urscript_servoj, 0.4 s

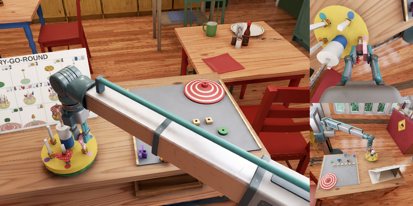R joints 44 96 200 200 0 -96 76, 664 -596 991, 0 0 -100, -86 50 0, 24. Torso joints 643. Base. Camera 526 73 1649, -13 -77 -63, -98 18 -1
servoj([0.7696, 1.6709, 0.200, 0.200, -0.0040, -1.6714, 1.3276])
rq_move(192)
set_torso([0.643])
set_base([0.000, 0.000, 0.0000])

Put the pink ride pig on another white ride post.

servoj([0.7696, 1.6287, 0.198, 0.199, -0.0039, -1.6276, 1.3278])
rq_move(218)
set_base([0.000, 0.000, -0.0001])
